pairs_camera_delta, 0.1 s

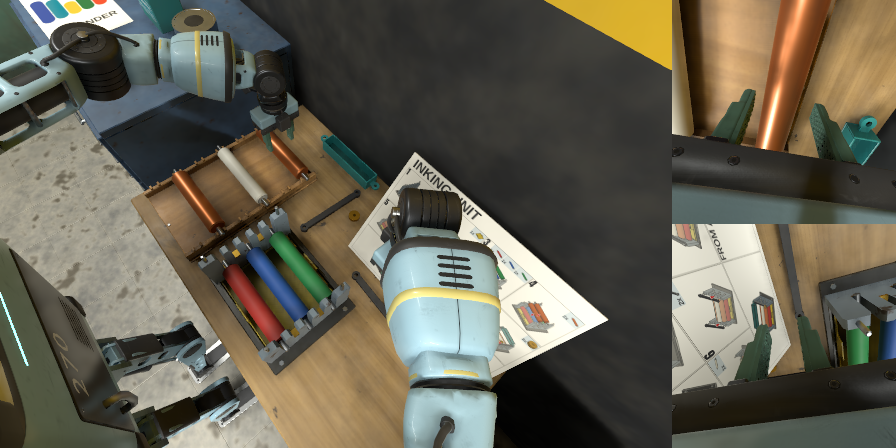R 112 83 596, -4 45 89, -79 54 -30, 29. L -154 -230 859, -4 45 89, 77 -56 32, 58. Base. Camera 744, 4 -45 -89

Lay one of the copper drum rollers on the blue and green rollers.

R: position x=+0 y=+0 z=+0 rotation rx=-0.1 ry=-0.1 rz=-0.1 | L: position x=+0 y=+1 z=+2 rotation rx=+0.1 ry=+0.0 rz=+0.0
